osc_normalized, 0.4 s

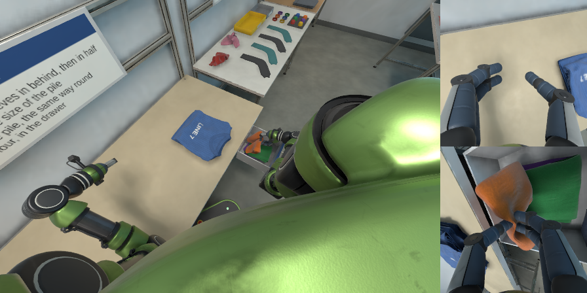R 408 -502 813, 37 26 -89, -81 -39 -44, 1, tips 0 -9 143, 12 9 146, -12 8 146. L 481 317 1108, 61 8 -79, 21 -98 6, 39, tips 0 29 146, 12 -27 146, -12 -27 147. Base. Head -26 63. Camera 89 -28 1694, 41 -20 -89, -43 -90 0

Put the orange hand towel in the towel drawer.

[-0.046, -0.032, -0.050, -0.010, 0.005, 0.013, 1.00, 0.000, 0.000, 0.000, 0.000, 0.000, 0.000, 0.000, 0.000, 0.000, 0.000, 0.000, 0.000, 0.000, 0.000, 0.000, 0.38, 0.000, 0.000, 0.000, 0.000, 0.000, 0.000, 0.000, 0.000, 0.000, 0.000, 0.000, 0.000, 0.000, 0.000]
